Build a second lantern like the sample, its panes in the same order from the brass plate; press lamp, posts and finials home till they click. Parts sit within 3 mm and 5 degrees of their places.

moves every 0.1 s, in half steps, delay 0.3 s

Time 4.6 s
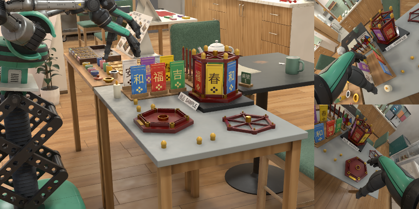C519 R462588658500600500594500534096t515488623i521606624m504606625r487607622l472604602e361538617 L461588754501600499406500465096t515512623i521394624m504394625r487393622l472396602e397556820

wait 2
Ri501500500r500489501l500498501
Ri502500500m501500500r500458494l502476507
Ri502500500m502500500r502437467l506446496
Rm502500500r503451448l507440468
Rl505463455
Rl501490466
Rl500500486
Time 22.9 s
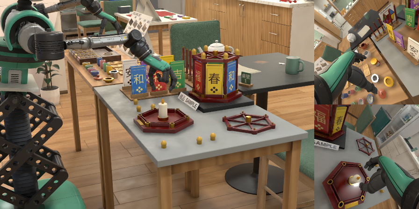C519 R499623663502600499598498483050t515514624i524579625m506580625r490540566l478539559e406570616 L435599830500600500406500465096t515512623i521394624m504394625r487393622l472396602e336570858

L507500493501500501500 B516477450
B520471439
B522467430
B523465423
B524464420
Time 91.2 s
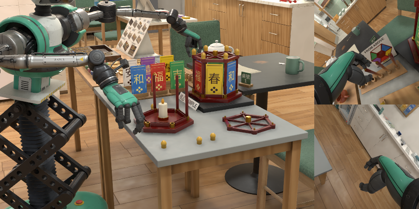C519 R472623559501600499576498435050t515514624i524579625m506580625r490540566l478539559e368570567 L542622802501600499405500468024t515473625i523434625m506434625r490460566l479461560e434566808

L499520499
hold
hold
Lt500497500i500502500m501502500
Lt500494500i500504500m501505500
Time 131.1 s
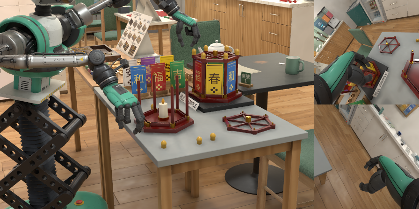C519 R472623559501600499576498435050t515514624i524579625m506580625r490540566l478539559e368570567 L528587708501600500402501518024t515473624i524433625m506434625r490460566l479460560e453544780

L533504613500488500500e477518539
L533506613500488500500e479516535
L532510615500488500500e480516531
L532514615500488500500
L532520612500488500500
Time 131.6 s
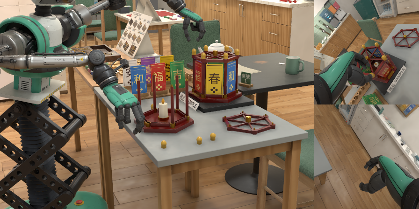C519 R472623559501600499576498435050t515514624i524579625m506580625r490540566l478539559e368570567 L537588736501600499400501507024t515473624i524433625m506434625r490460566l479460560e447548792

L533526610500488500500
L531534608500488500500
L529544601501488499500
L522554579501490499500e499520507
L515560555e500516506
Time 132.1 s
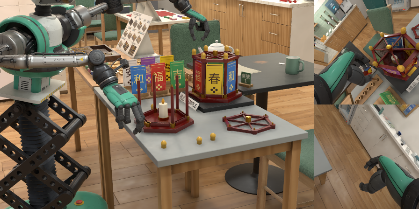C519 R472623559501600499576498435050t515514624i524579625m506580625r490540566l478539559e368570567 L545593764500600498400500497024t515473624i524433625m506434625r490460566l479460560e443553798

L508550528500496500500
L503536511
L499520501
hold
hold
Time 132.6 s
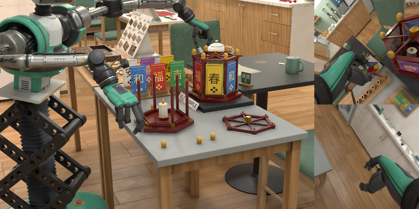C519 R472623559501600499576498435050t515514624i524579625m506580625r490540566l478539559e368570567 L550606779500600498400500491024t515473624i524433625m506434625r490460566l479460560e443558800

L500498500
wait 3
L497518503
L496540504500502497500
L496572504
L499590501
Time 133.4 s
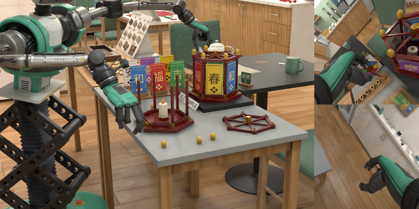C519 R472623559501600499576498435050t515514624i524579625m506580625r490540566l478539559e368570567 L550607779500600499400500490024t515473624i524433625m506434625r490460566l479460560e443559800

L497598500e509522497
L497588500
L499564499500500500500
L500542500
L500520500
